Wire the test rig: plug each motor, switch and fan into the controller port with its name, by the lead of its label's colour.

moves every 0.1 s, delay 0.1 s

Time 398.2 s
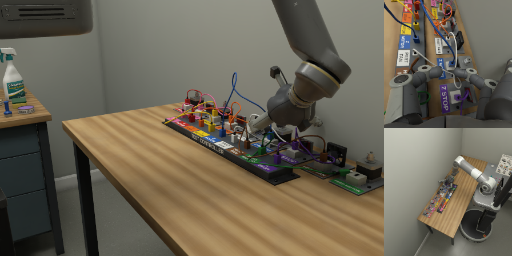C518 R557574481486565574593482534024t500476658i530629652m500523660r470626656e521443449

R506468483492526487500i500494506r500496504
R511473481490531490500i500492508e472452517
R513480481489533494500e471462524
R513487483489534498500i500501499r500502498e472472526
R514493484490535501500e473479529
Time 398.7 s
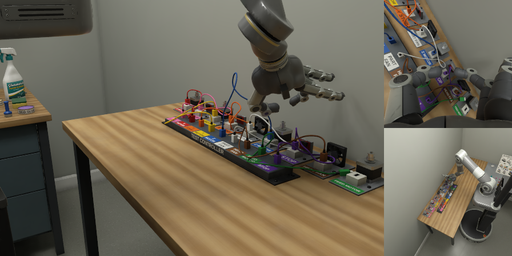C518 R563557470539575554592463485025t500475658i530622659m500523660r470622659e504413458

R515496484491535504500e474486532
R515498486492535506500e477492531
R516500487493536507500i500502498
R517503488494536508500
R518505488496535509500
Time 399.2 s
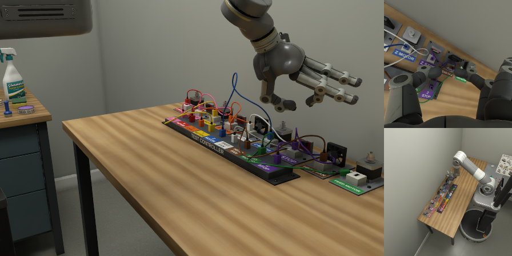C518 R570556461553584514571465439025t500475658i530624658m500523660r470623658e495409468

R518506488498535509500
R519507487500535510500
R519509488502535510500
R518511487503534510500
R517513487505534510500
